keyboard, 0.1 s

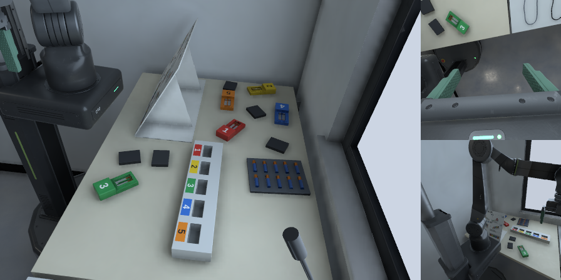R -341 268 446, 0 100 0, -20 0 -98, 110. Base. Camera 675, 3 64 77, 100 -5 0

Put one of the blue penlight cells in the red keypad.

B 12 2 0.3
